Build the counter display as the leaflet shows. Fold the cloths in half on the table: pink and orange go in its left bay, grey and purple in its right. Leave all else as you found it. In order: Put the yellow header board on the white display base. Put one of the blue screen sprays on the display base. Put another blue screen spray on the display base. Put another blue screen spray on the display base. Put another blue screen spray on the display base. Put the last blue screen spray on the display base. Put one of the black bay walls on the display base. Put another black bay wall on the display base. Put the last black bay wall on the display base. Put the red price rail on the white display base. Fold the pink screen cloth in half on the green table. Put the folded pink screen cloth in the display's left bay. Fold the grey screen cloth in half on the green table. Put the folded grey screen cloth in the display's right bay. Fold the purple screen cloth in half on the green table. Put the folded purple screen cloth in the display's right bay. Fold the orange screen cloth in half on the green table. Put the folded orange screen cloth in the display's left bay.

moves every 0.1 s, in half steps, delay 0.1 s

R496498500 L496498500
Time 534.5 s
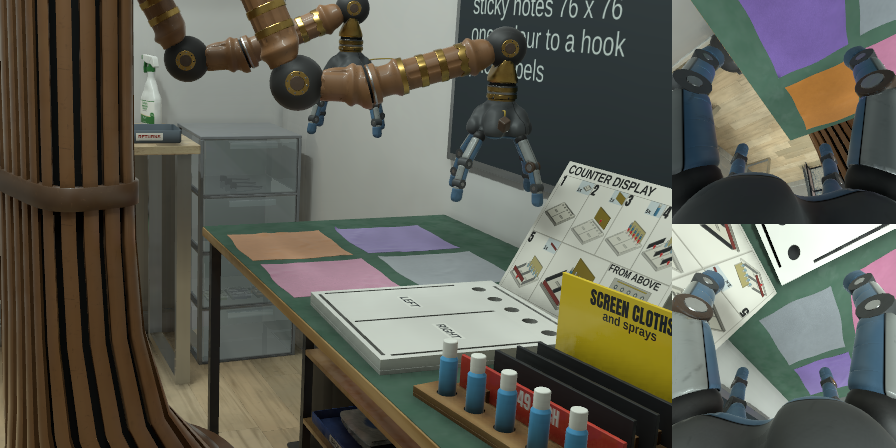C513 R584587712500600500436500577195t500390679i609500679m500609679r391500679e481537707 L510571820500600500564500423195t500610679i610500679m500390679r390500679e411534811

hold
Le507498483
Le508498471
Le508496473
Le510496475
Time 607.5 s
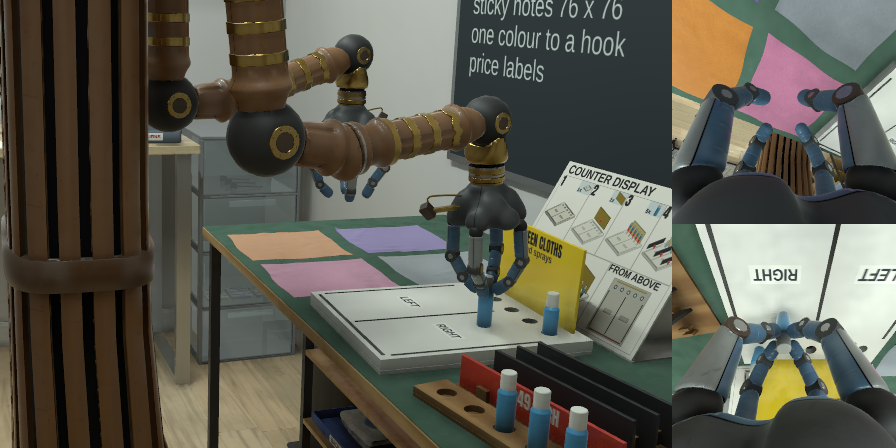C513 R570613630508600504543493590020t500480677i519500677m500519678r480500677e478545569 L510594731500600500600500510060t500540679i540500679m500460679r460500679e425546675

Rt500496500i504500500m500505500
Rt500497501i505500501m500506501r496500501
Rt500497501
Ri503500502m500503501r498500502
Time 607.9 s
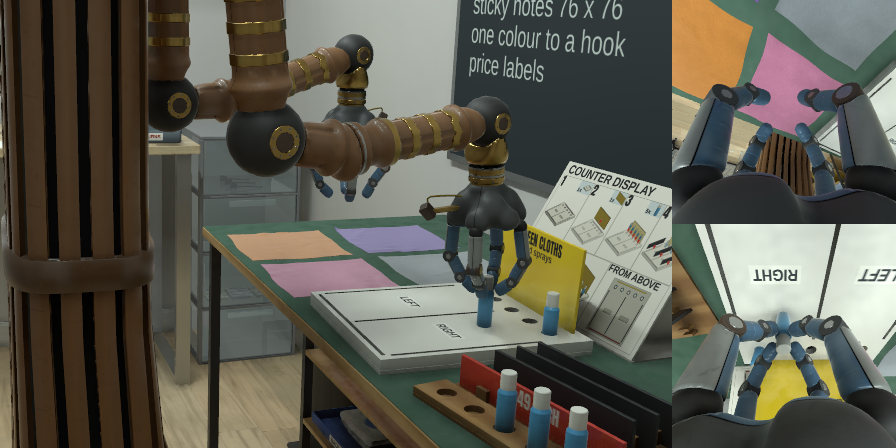C513 R569613630508600504543493590029t500475677i524500677m500524678r475500677e478545568 L510594731500600500600500510060t500540679i540500679m500460679r460500679e425546675

Rt500498501i502500501r498500501
hold
Ri501500500m500501500
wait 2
Ri502500500r497500500
hold
Ri502500500
Ri502500500r497500500
Ri502500500
Ri502500500
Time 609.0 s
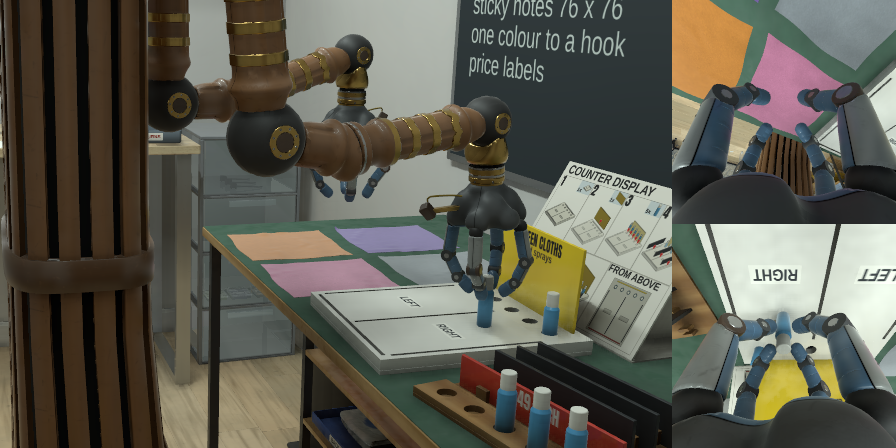C513 R570613630508600504543493590035t500472679i530500679m500528679r469500678e478545569 L510594731500600500600500510060t500540679i540500679m500460679r460500679e425546675

Rt500501500i502500500
Ri502500500
Ri502500499
Ri502500499
Ri502500499
Ri503500500
Ri503500500
R498492498i504500500
R498482498i504500500
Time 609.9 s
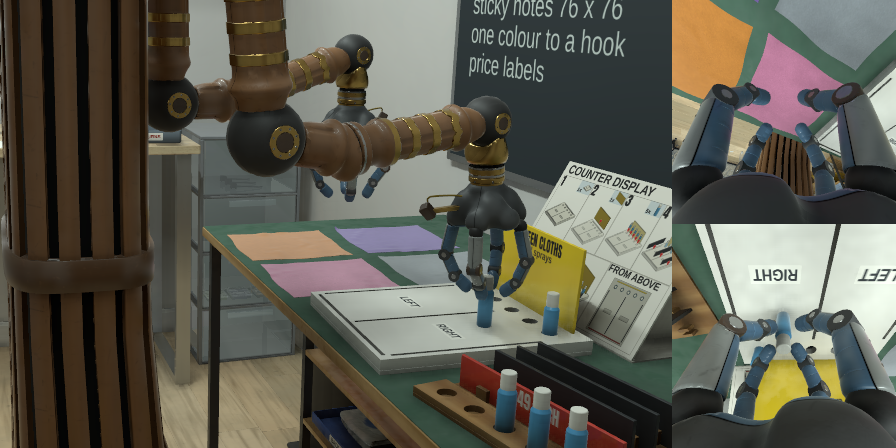C513 R570613630508600504543493590034t500473679i535500678m500528679r468500679e478545569 L510594731500600500600500510060t500540679i540500679m500460679r460500679e425546675

R498472498i504500501
R498466500i505500501
R498460500i505500501
R498458498498498498500i504500501
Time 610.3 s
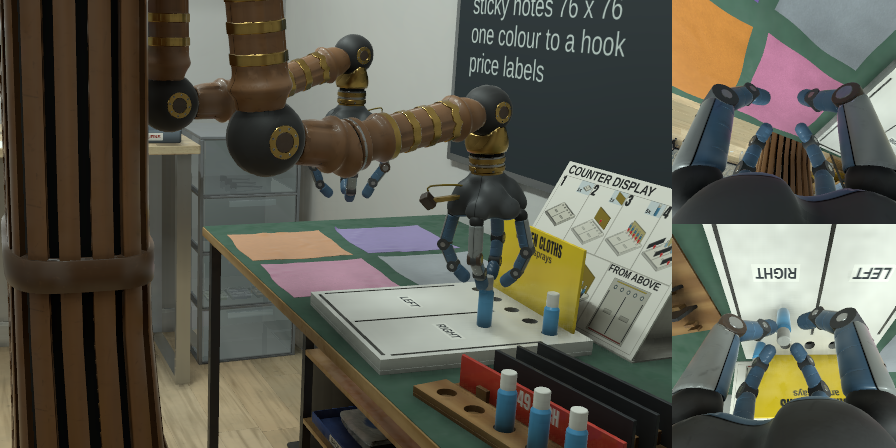C513 R569608630508600504543493590035t500473679i540500678m500528679r468500679e478545569 L510594731500600500600500510060t500540679i540500679m500460679r460500679e425546675

R498468498499494490500i503500500
R496480500497490484500i502500500
R494490500495486482500
R496496498496486480500
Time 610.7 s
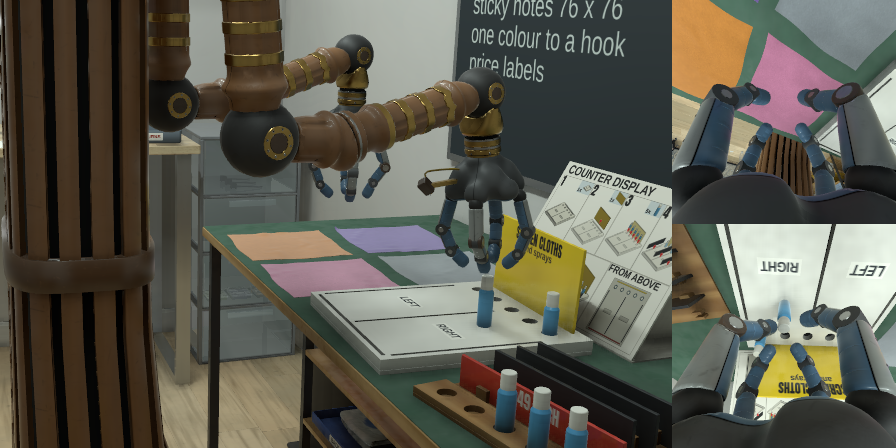C513 R570601630517599503537491593035t500473679i544500679m500528679r468500679e473546568 L510594731500600500600500510060t500540679i540500679m500460679r460500679e425546675

R496498498496486478500
R496498500496486478500
R494498500496486478500
R494498498496486478500
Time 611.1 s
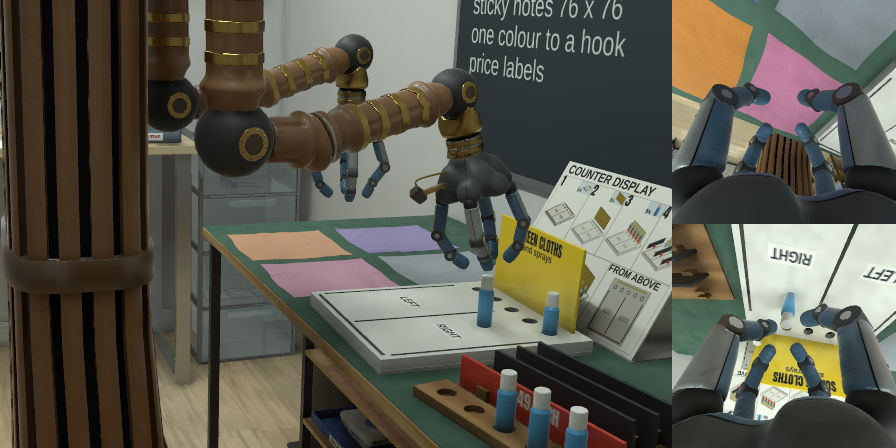C513 R569600630530595502526490596035t500473679i545500679m500528679r468500679e466546566 L510594731500600500600500510060t500540679i540500679m500460679r460500679e425546675

R494498498496486478500e452496492
R496498498496486478500
R496498498496486478500
R494498498496486478500
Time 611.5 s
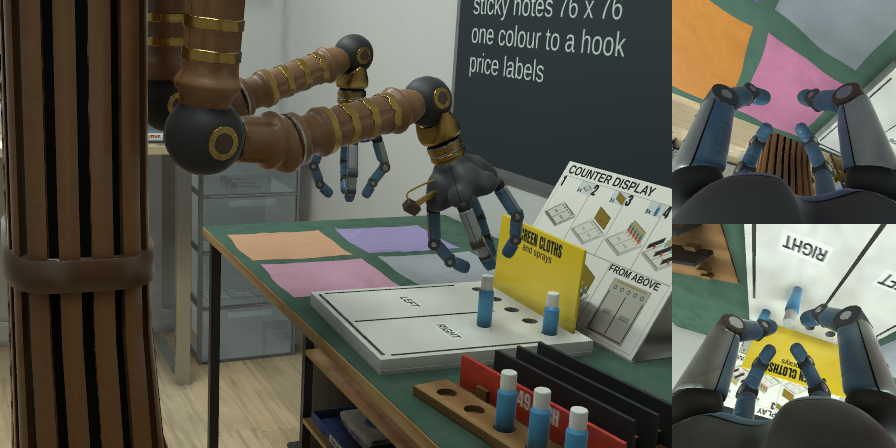C513 R569600630545589503514490599035t500473679i545500679m500528679r468500679e456545564 L510594731500600500600500510060t500540679i540500679m500460679r460500679e425546675

R496498498496486478500
R496500498496486478500
R494500498498486478500
R494498496498486478500
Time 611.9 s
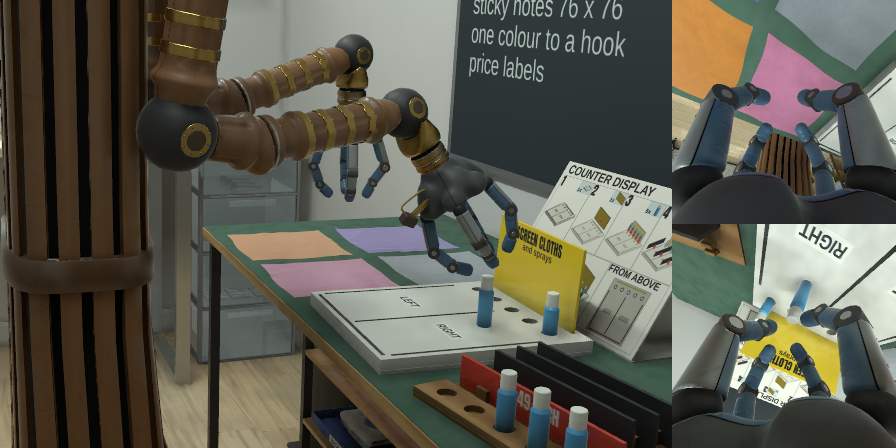C513 R569599630558581505501493600035t500473679i545500679m500528679r468500679e447544561 L510594731500600500600500510060t500540679i540500679m500460679r460500679e425546675

R494498496496486478500
R496500498496488478500
R498500498498488480500
R496502498497490484500
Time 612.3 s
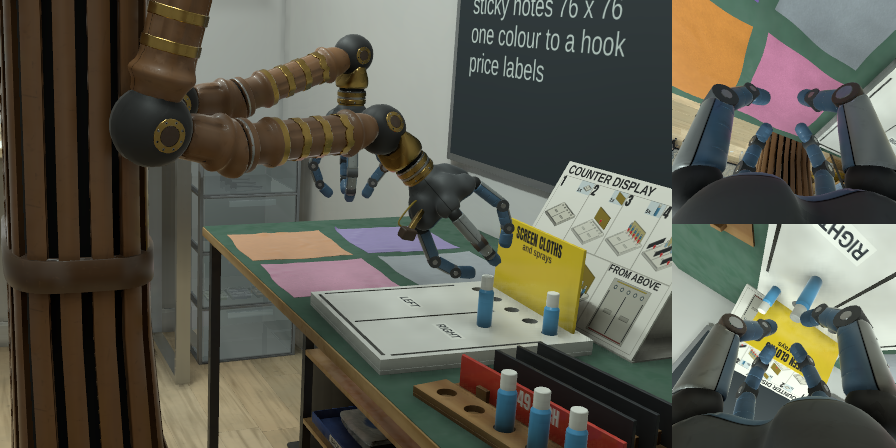C513 R569599630570571509490497599035t500473679i545500679m500528679r468500679e440542557 L510594731500600500600500510060t500540679i540500679m500460679r460500679e425546675

R496510498499494488500
R496520498501496492500
R498522498
R500516498
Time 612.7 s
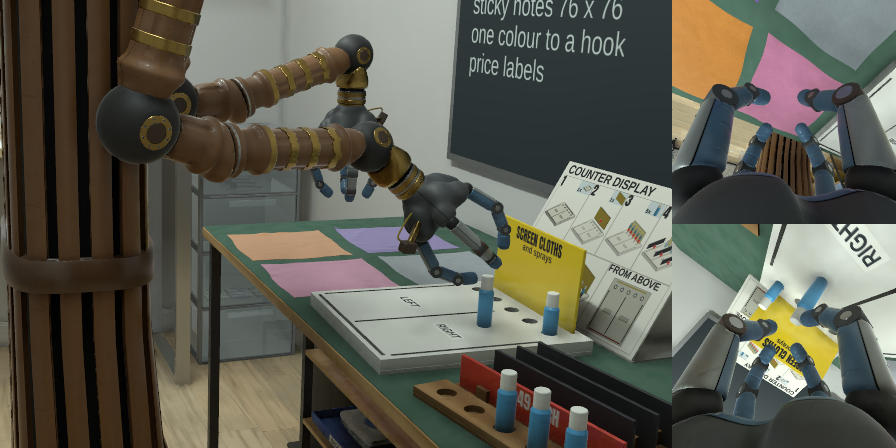C513 R569601630576564513484500599035t500473679i545500679m500528679r468500679e436541555 L510594731500600500600500510060t500540679i540500679m500460679r460500679e425546675

R500508498
hold
hold
hold
R498504498
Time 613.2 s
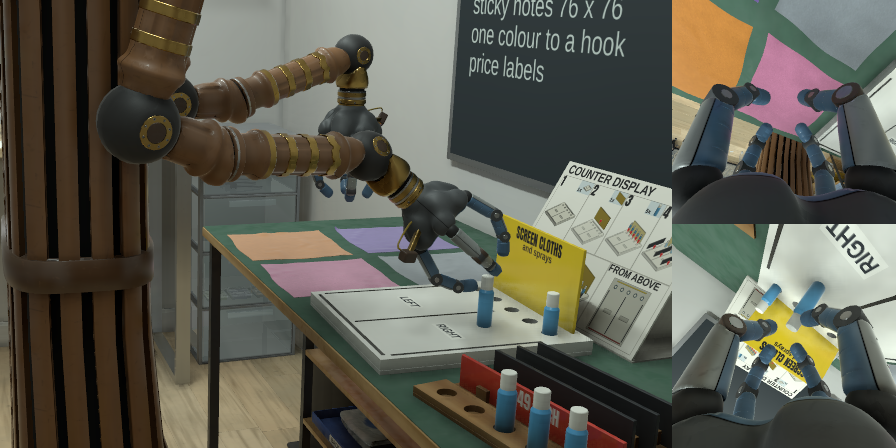C513 R569604630576564513484500599035t500473679i545500679m500528679r468500679e436541555 L510594731500600500600500510060t500540679i540500679m500460679r460500679e425546675

R498510498
R498514498
R498518498
R498522498
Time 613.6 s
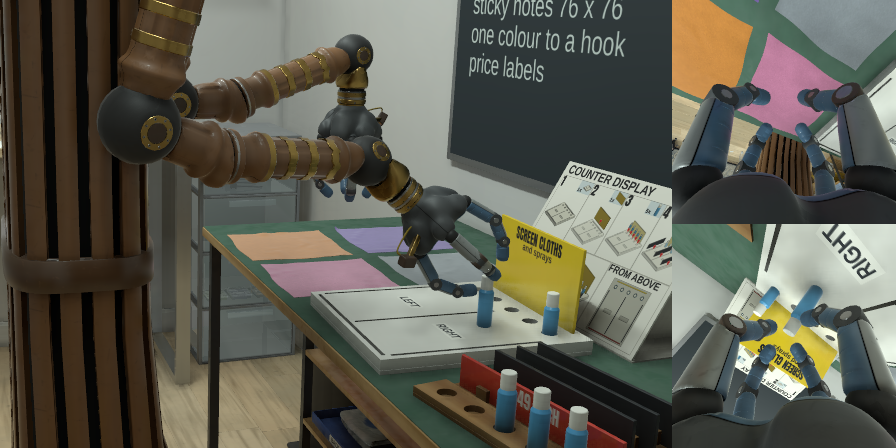C513 R569606630576564513484500599035t500473679i545500679m500528679r468500679e437541556 L510594731500600500600500510060t500540679i540500679m500460679r460500679e425546675

R498522498
R498516498
R498510498
hold
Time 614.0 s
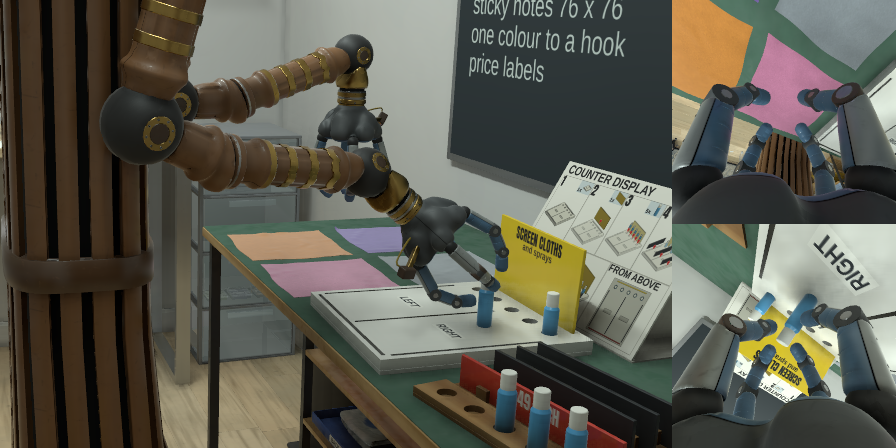C513 R569611630576564513484500599035t500473679i545500679m500528679r468500679e437541556 L510594731500600500600500510060t500540679i540500679m500460679r460500679e425546675

R498502498
hold
hold
Rt500504500m500498500
hold
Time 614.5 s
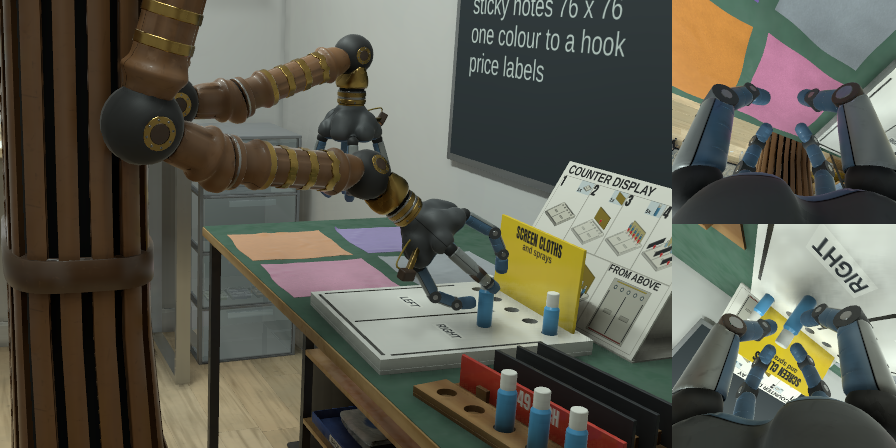C513 R569611630576564513484500599035t500473679i545500679m500528679r468500679e438541556 L510594731500600500600500510060t500540679i540500679m500460679r460500679e425546675

Rm500498500
Rt500504500m500498500
Rm500498500
Rt500504500m500498500
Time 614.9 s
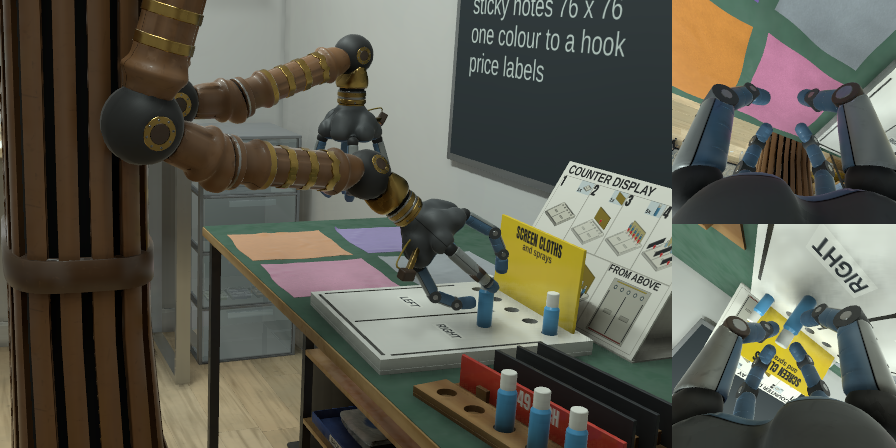C513 R569611630576564513484500599028t500478679i545500679m500525679r468500679e438541556 L510594731500600500600500510060t500540679i540500679m500460679r460500679e425546675

Rt500504500m500498500
Rm500498500
Rt500504500m500498500
Rt500504500m500498500
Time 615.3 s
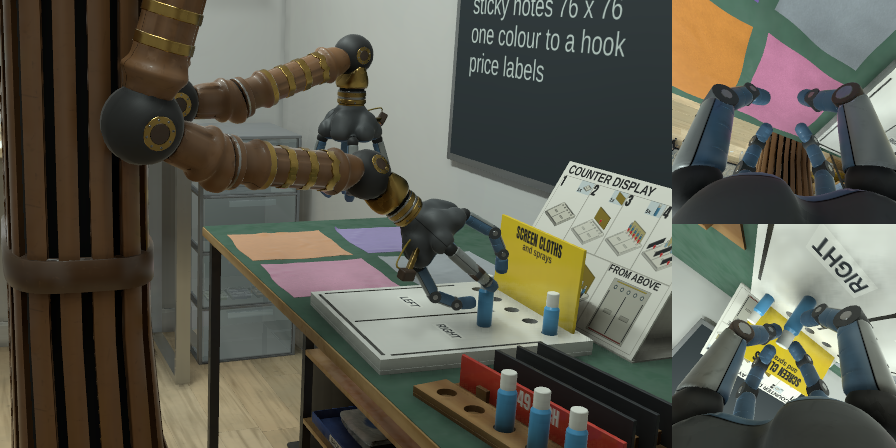C513 R569611630576564513484500599021t500483679i545500679m500523679r468500679e438541556 L510594731500600500600500510060t500540679i540500679m500460679r460500679e425546675

Rm500498500
Rt500504499
Rt500504499
R498498498t500504499m500498500
